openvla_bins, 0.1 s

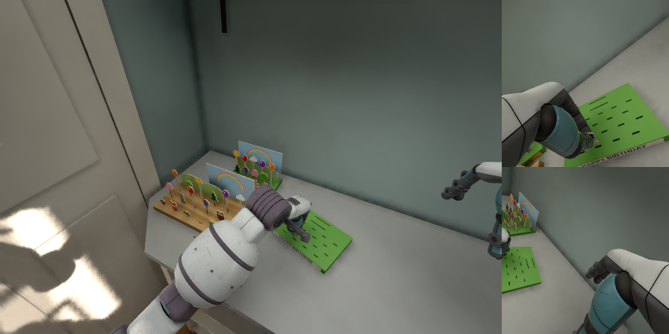R 444 102 462, 0 79 61, 13 -60 79, 119, tips 21 -14 152, 30 130 154, 6 130 155. L 144 198 740, 7 73 68, -60 57 -55, 0, tips 22 -50 153, 25 -68 155, 9 -56 79. Base. Head 7 37. Camera 684, 0 -79 -61

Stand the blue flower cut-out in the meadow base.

128 128 128 128 128 128 255 128 128 128 128 128 128 128 128 128 127 130 130 129 127 127 0 128 128 128 128 128 128 128 128 128 128 128 128 128 128
